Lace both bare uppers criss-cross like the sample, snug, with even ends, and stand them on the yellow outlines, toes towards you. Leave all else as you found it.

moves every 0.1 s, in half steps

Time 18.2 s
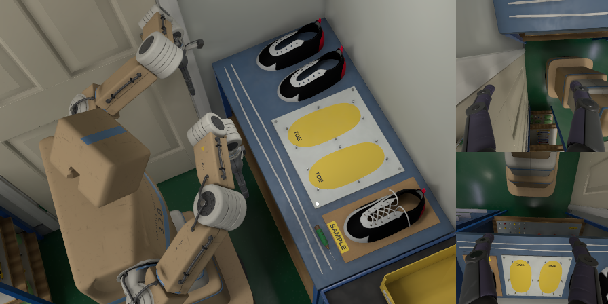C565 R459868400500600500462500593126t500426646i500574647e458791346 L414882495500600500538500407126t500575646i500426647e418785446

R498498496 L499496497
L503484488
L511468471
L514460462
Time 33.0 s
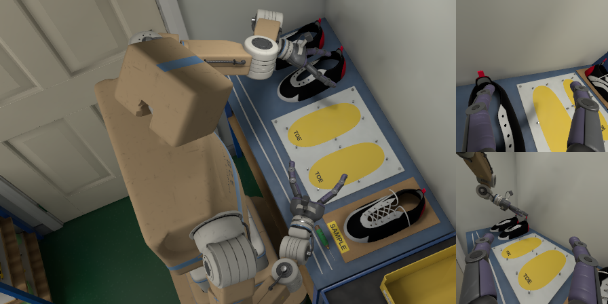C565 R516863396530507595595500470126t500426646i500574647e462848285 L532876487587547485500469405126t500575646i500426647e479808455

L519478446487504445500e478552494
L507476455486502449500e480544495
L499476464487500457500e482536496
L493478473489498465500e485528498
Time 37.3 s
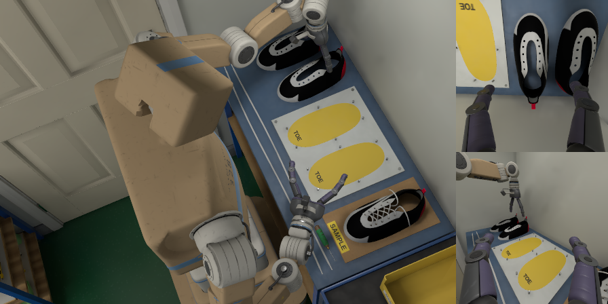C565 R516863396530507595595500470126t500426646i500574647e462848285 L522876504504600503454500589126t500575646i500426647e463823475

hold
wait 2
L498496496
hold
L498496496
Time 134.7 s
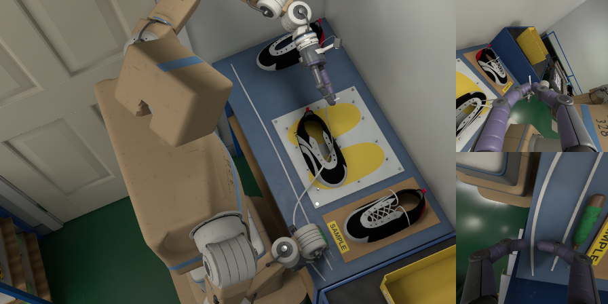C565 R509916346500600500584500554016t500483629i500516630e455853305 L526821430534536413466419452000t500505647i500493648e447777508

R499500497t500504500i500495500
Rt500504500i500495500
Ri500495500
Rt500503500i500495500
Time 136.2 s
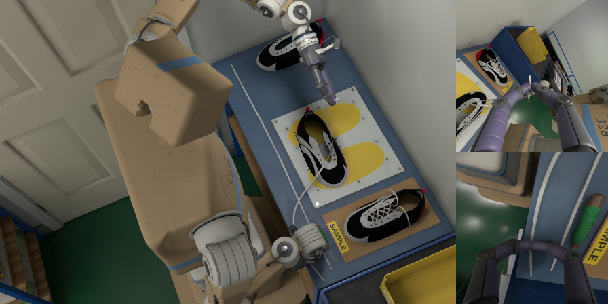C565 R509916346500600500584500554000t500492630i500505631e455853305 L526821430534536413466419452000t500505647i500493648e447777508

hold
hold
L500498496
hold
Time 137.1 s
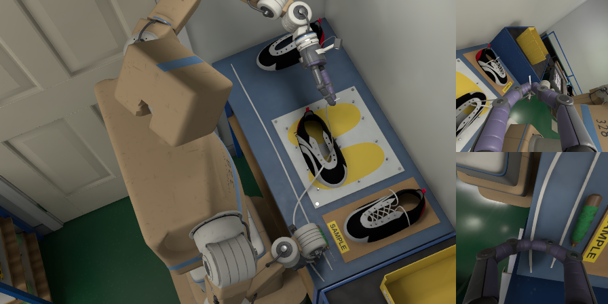C565 R509913346500600500584500554000t500492630i500505631e455853304 L526822430534536413466419452000t500505647i500493648e448777508

R512450512500514493500
R527454533498532487500 L497496498
R541456551504554479500
R551454566511570471500
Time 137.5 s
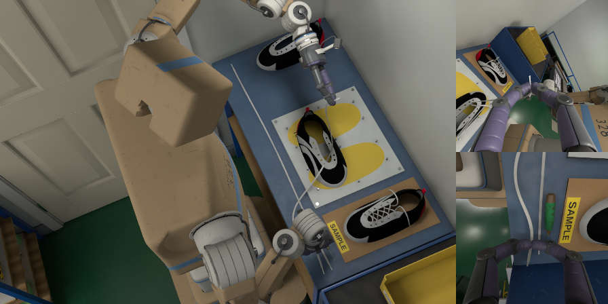C565 R514905352509600499593492535000t500492630i500505631e467853300 L526821430534536413466419452000t500505647i500493648e448777508

R549452572522572469500
R543448575533568469500
R535446577547558473500
R529442579561552474500
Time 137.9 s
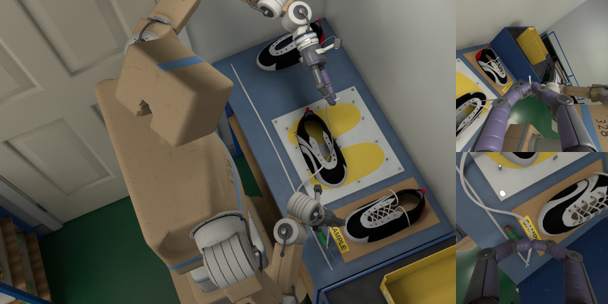C565 R525894369535593512592468479000t500492630i500505631e486850298 L526821430534536413466419452000t500505647i500493648e447777508

R524440576569544479500
R521438574576536483500
R516436570580526492500
R517432564581520498500e447514472
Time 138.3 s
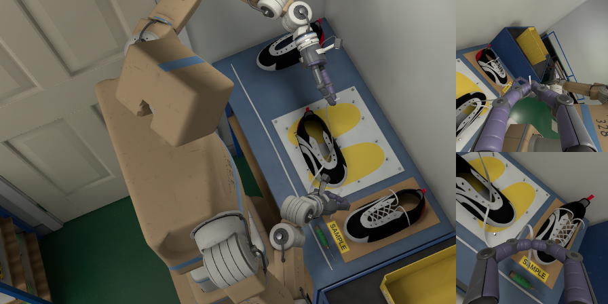C565 R531881385551573545580480443000t500492630i500505631e495845294 L526821430534536413466419452000t500505647i500493648e447777508

R515430556582516503500e456506464
R520428552579510509500e493490465
R526422549582504520500e517480468
R533416546582496527500
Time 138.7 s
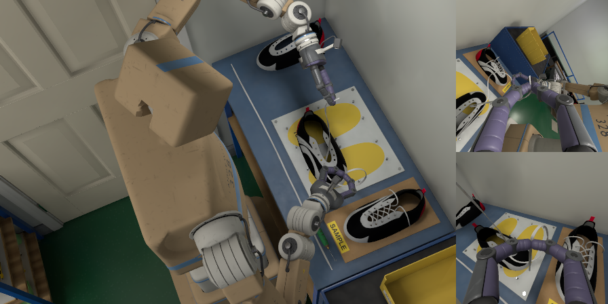C565 R536865397551544575575521437000t500492630i500505631e491845288 L526821430534536413466419452000t500505647i500493648e447777508

R533412541578490534500
R533418534568486535500
R521446520542490523500
R507476507
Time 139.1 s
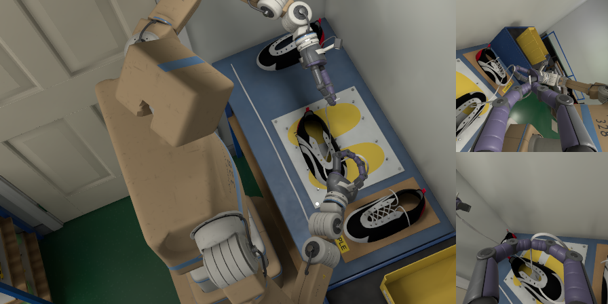C565 R542852403539520590571556457000t500492630i500505631e497841286 L526821430534536413466419452000t500505647i500493648e447777508

R500494500504498500500
hold
R498498499
hold
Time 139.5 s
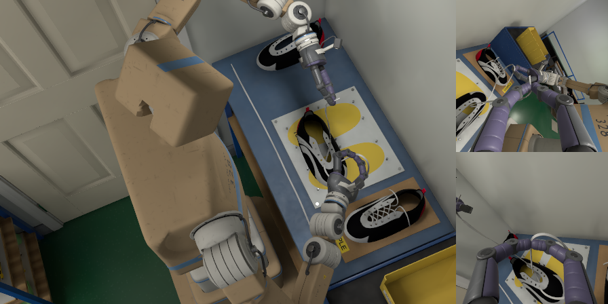C565 R542852403539519590572556458000t500492630i500505631e497841286 L526821430534536413466419452000t500505647i500493648e447777508

hold
hold
hold
hold
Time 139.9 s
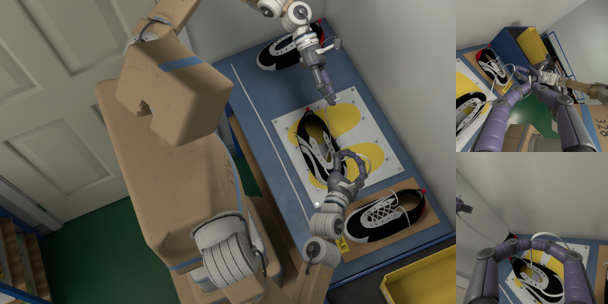C565 R542852403539519590572556458000t500492630i500505631e497841286 L526821430534536413466419452000t500505647i500493648e447777508

hold
hold
hold
hold
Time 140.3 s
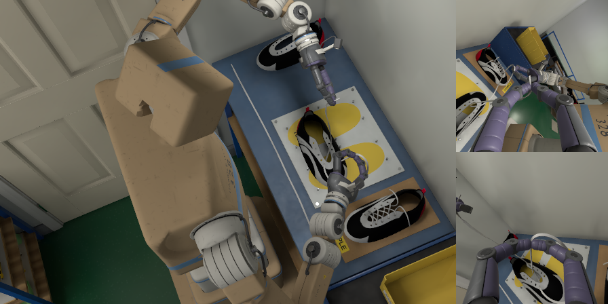C565 R542852403539519590572556458000t500492630i500505631e497841286 L526821430534536413466419452000t500505647i500493648e447777508

hold
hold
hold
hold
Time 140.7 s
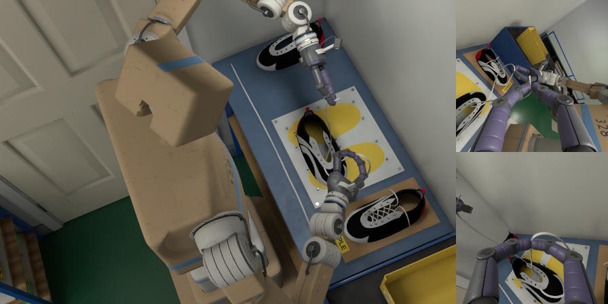C565 R542852403539519590572556458000t500492630i500505631e497841286 L526821430534536413466419452000t500505647i500493648e447777508

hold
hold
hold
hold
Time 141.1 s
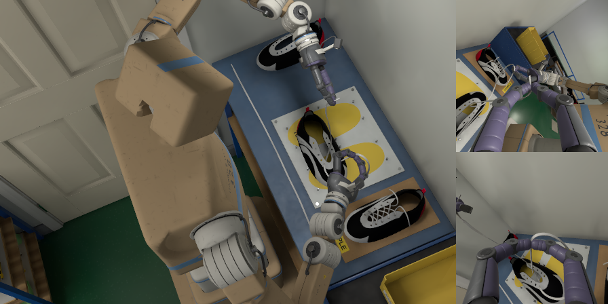C565 R542852403539519590572556458000t500492630i500505631e497841286 L526821430534536413466419452000t500505647i500493648e447777508

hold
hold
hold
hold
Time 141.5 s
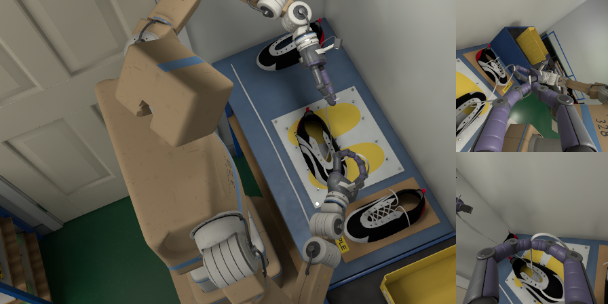C565 R542852403539519590572556458000t500492630i500505631e497841286 L526821430534536413466419452000t500505647i500493648e447777508

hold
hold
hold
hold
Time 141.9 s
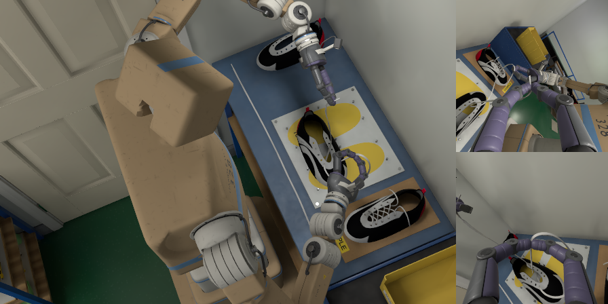C565 R542852403539519590572556458000t500492630i500505631e497841286 L526821430534536413466419452000t500505647i500493648e447777508

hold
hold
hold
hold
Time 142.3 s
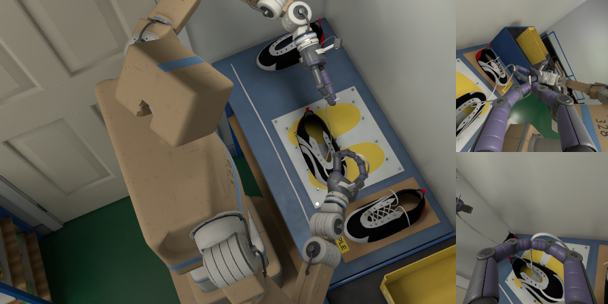C565 R542852403539519590572556458000t500492630i500505631e497841286 L526821430534536413466419452000t500505647i500493648e447777508

L483518478498498499500
L468542457498494496500
L454562437497490493500
L448572428497488493500
